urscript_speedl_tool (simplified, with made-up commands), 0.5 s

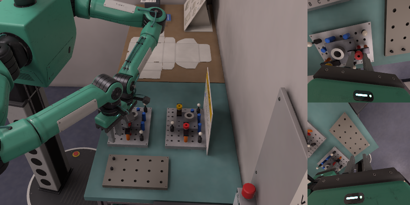R -156 781 720, 0 100 0, -56 0 -83, 26. L -139 932 935, 0 100 0, -43 0 -90, 26. Camera 1886, -2 66 75, 100 3 0

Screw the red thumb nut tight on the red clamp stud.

right: speedl(in_tool([0.000, 0.000, 0.000, 0.00, 0.00, 0.00]), a=5)
right: rq_move(195)
left: speedl(in_tool([-0.001, 0.000, 0.001, 0.00, 0.01, 2.19]), a=5)
left: rq_move(254)
